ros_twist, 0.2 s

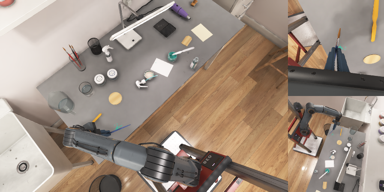R 566 184 844, -15 -39 -91, 93 -37 0, 8. Camera 322 107 1906, 24 -22 -95, -69 -72 -1

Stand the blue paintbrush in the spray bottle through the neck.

twist: {linear: {x: 0.000, y: 0.000, z: 0.006}, angular: {x: 0.00, y: 0.00, z: 0.00}}
gripper: {position: 0.005}
